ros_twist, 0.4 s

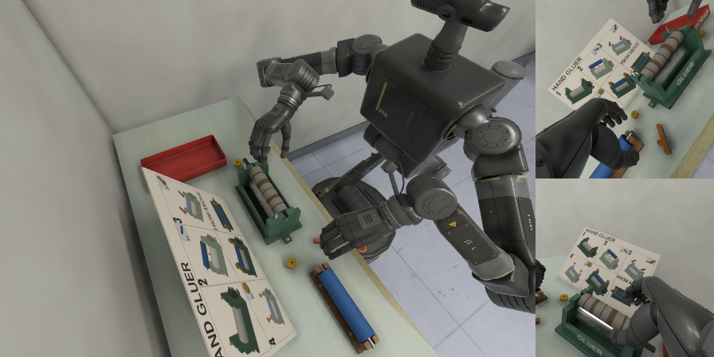R 508 -41 175, 25 42 -87, 93 14 34, 58, tips 15 10 124, 21 83 125, 4 83 125, -12 84 121, -27 86 109. L 469 218 109, 17 2 -99, -93 34 -15, 58, tips 15 -11 124, 21 -83 125, 4 -83 125, -13 -84 121, -28 -86 109. Base. Camera 740 320 681, -30 -49 -82, -87 48 2

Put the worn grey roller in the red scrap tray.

right_twist: {linear: {x: 0.066, y: 0.094, z: -0.102}, angular: {x: 0.51, y: 0.03, z: -0.10}}
right_gripper: {position: 0.058}
right_thumb: {thumb_x: 0.000, thumb_y: 0.000, thumb_z: 0.000}
right_index: {index_x: 0.000, index_y: 0.000, index_z: 0.000}
right_middle: {middle_x: 0.000, middle_y: 0.000, middle_z: 0.000}
right_ring: {ring_x: 0.000, ring_y: 0.000, ring_z: 0.000}
right_little: {little_x: 0.000, little_y: 0.000, little_z: 0.000}
left_twist: {linear: {x: 0.033, y: 0.084, z: 0.000}, angular: {x: -0.48, y: 0.10, z: 0.15}}
left_gripper: {position: 0.058}
left_thumb: {thumb_x: 0.000, thumb_y: 0.000, thumb_z: 0.000}
left_index: {index_x: 0.000, index_y: 0.000, index_z: 0.000}
left_middle: {middle_x: 0.000, middle_y: 0.000, middle_z: 0.000}
left_ring: {ring_x: 0.000, ring_y: 0.000, ring_z: 0.000}
left_little: {little_x: 0.000, little_y: 0.000, little_z: 0.000}
cmd_vel: {linear: {x: 0.000, y: 0.000}, angular: {z: 0.000}}
